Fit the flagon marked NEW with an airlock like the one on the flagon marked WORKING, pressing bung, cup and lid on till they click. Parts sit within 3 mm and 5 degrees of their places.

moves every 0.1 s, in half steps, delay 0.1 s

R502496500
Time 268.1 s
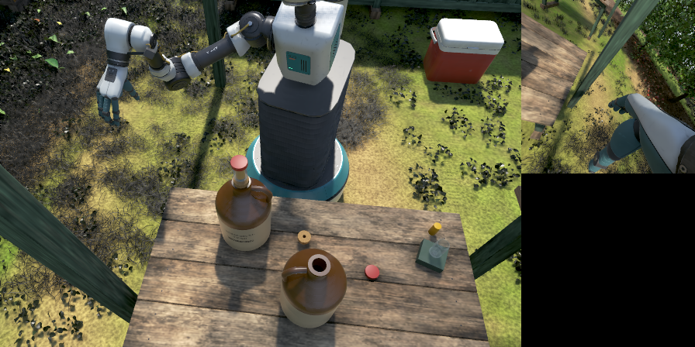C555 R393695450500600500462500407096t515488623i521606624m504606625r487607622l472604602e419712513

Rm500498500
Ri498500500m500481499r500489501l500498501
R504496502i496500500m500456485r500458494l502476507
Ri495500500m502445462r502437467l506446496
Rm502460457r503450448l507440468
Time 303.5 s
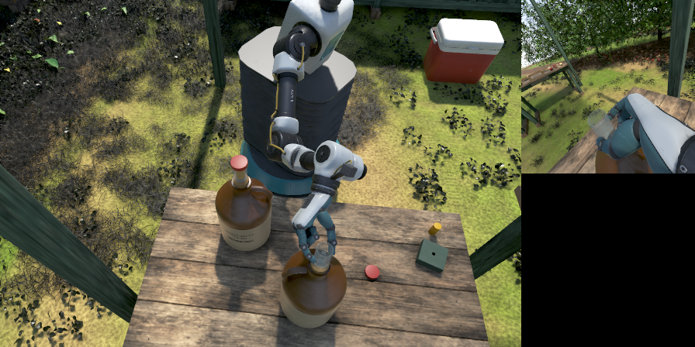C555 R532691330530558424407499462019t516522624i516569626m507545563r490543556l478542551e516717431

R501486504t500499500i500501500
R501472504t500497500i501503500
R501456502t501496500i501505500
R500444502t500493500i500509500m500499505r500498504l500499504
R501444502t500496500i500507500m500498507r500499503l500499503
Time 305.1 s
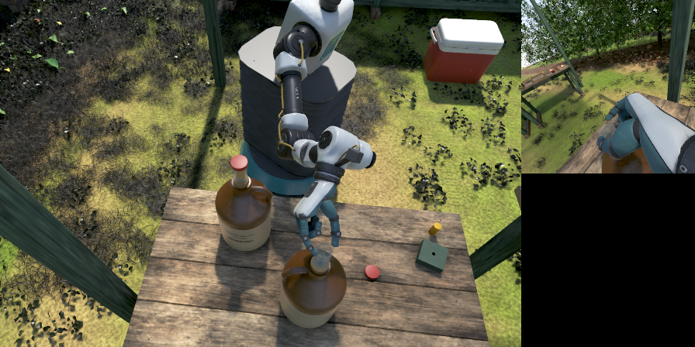C555 R532678330530558424407499462019t515524624i515572626m507544574r490540566l479539559e524710428

R499504504t500502500i500497500m499500500r500500501l500500501
R500508502t501512497i502486496m500500499r500500499l500500499
R502512500t500496501i499505501m500500501r500500501l500500501
R504520501t499496501i498506501
R502526499t496493502i498509502
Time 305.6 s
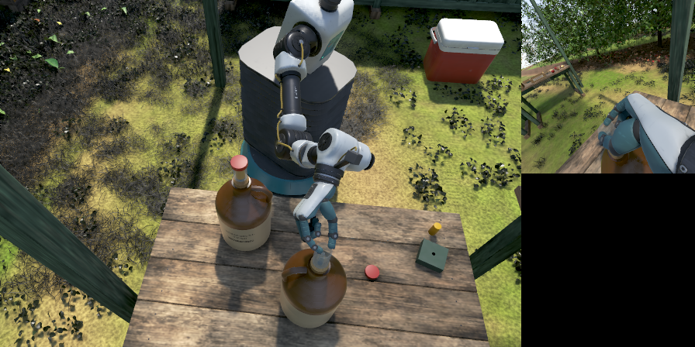C555 R532679330530558424407499462005t517531623i517560624m506544573r490540566l478539559e523712428

R503534497502500500500t497494501i498507501
R501532496t500498500i498508501
R499534498t500500499i497510502
R499536496t500501500i496512502
R499536494t500501500i496513502
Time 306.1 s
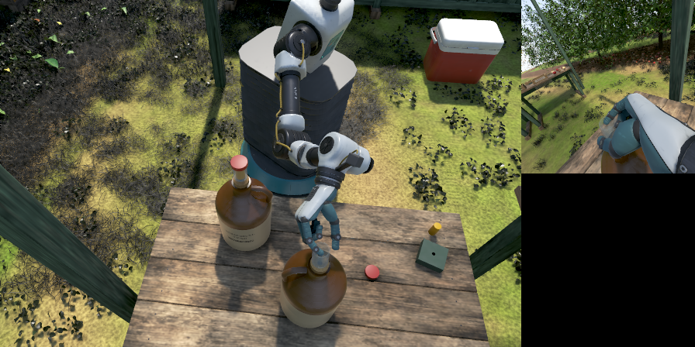C555 R533682330530556423407497462013t515524624i518562624m506544574r490540567l478539560e521714429

Ri495513501
Ri494513501
Ri493514501
hold
R496536493i492514501
R496542491i492514500
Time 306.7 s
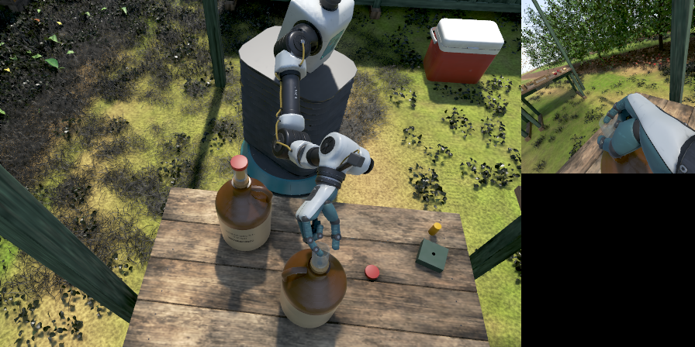C555 R534683330529556422408495462014t515525624i518565625m506544574r490540567l478539560e521715429

R496548491i491514500
R496550491i490515500
hold
Ri489514499
hold
Ri488513499
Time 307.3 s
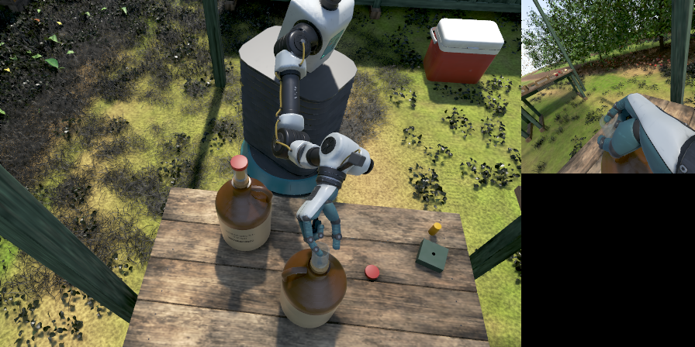C555 R534683330529555422408494462015t515525624i518568625m506544574r490540567l478539560e521716430

R492538490t500496500i487518498
R490518491i486519498
R487498495i485519498
R486478499i487520498
R484462508i487521498
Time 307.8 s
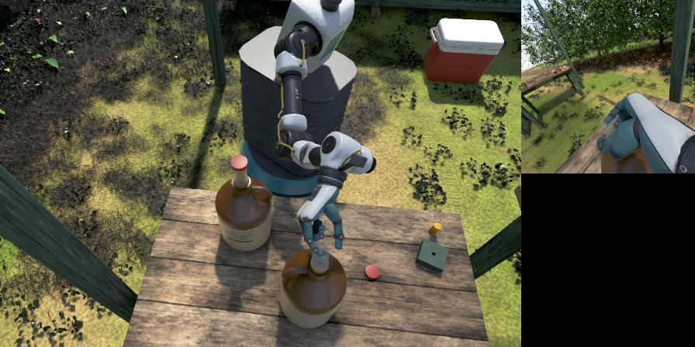C555 R534682330529558424408496461019t515522624i515568625m506544574r490540567l478539560e523714429

R486458523501500496500i487521498
R502464542500498498500i488520498
R534484556500494500500i499493500
R559504562500490500500i502484501
R573522565502486500500i503484501
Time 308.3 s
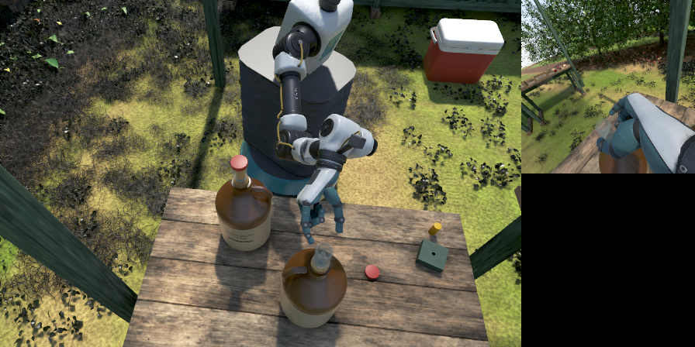C555 R536676338532558425409498460028t515521624i512585625m506544575r490540567l478539560e524712428

R577534564502484500500
R579540563502482500500i501496500
R580544559504480501500
R579546556504478501500
R580550553502478500500
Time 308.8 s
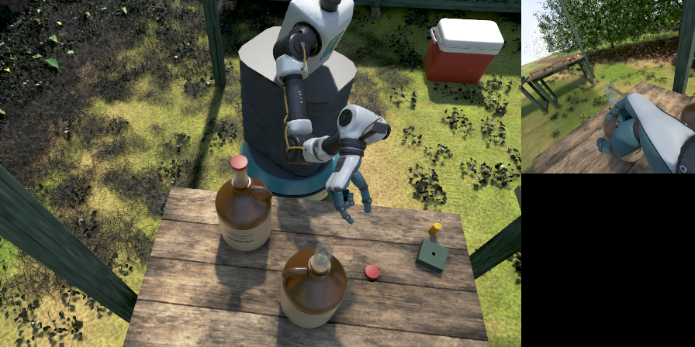C555 R558686354543560432416499446022t515521624i515573626m506543574r490540567l478539560e530724434

R578554550501478502500
R579556548503476503500
R579558548504476501500
R577558546502476500500
R578558544501476502500
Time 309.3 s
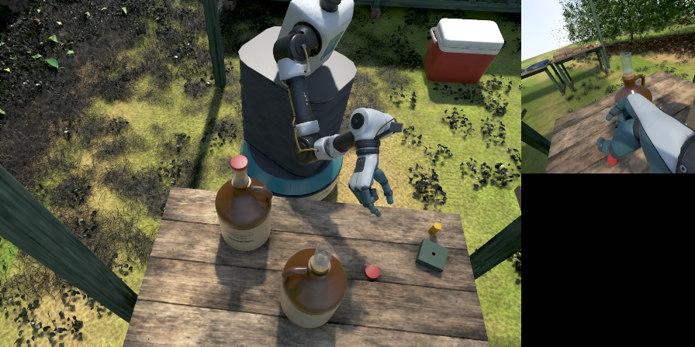C555 R579701367555562444429499429022t515521624i515573626m506543574r490540567l478539560e540737445

R576560541501476502500
R576564541501474502500
R577566539502474500500
R575566537502476500500
R576568535501478502500
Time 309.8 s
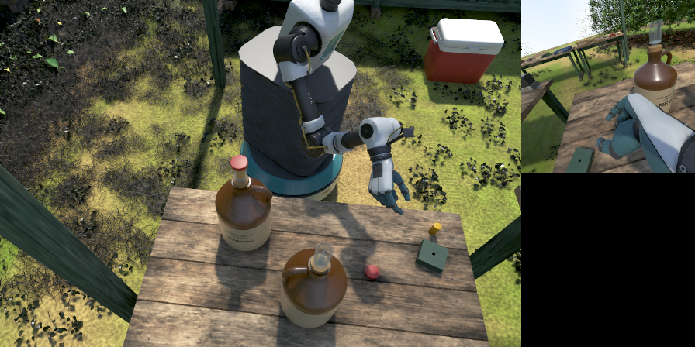C555 R600719378565564458447499415022t515521624i515573626m506543574r490540567l478539560e550748461

R574570533501478502500
R575572531501480502500
R573574530501480502500
R572574526501482502500
R567572521502484500500
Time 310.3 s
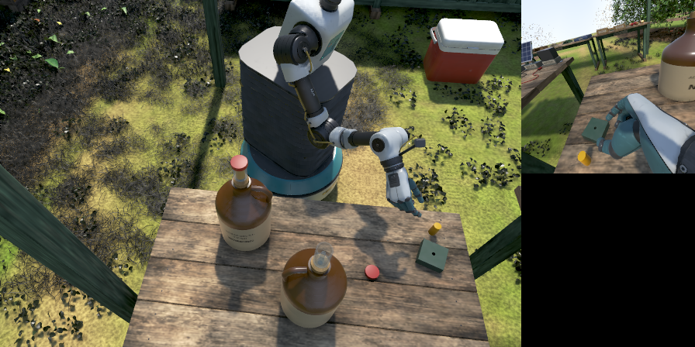C555 R620739386570566472464499407022t515521624i515573626m506543574r490540567l478539560e556753476

R560568515500486500500
R551562510500488500500
R540548504500492500500
R533536500500494500500
R521522497
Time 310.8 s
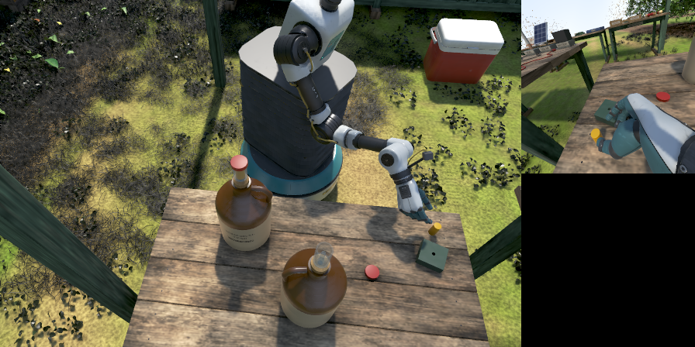C555 R634755389572567480473500404022t515521624i515573626m506543574r490540567l478539560e560754482

R508508500
hold
hold
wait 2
R498496500
hold
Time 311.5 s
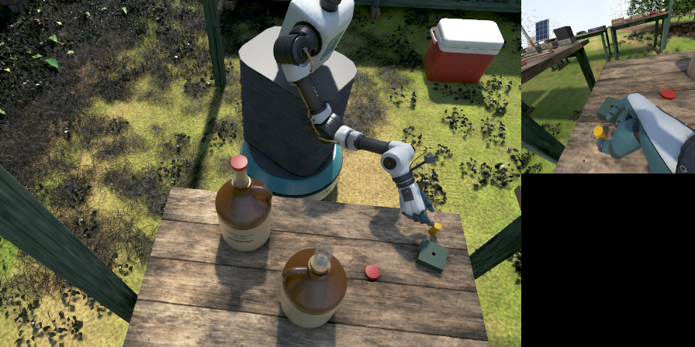C555 R636758389572567481474500403022t515521624i515573626m506543574r490540567l478539560e561753482

hold
hold
R510510494
R518522486
R524530485
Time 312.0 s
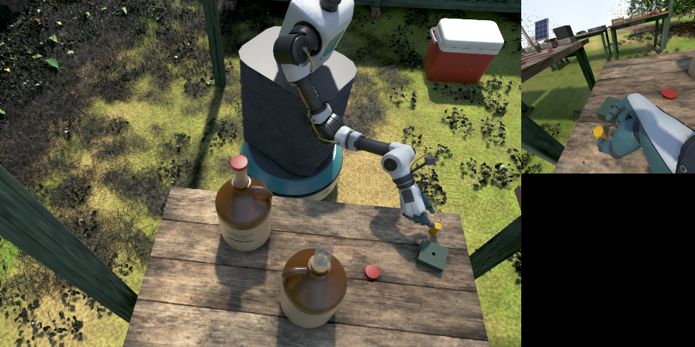C555 R636759388572567481474500403022t515521624i515573626m506543574r490540567l478539560e561753481

R523532489
R520526495
R515518498500500500500
hold
R501500502
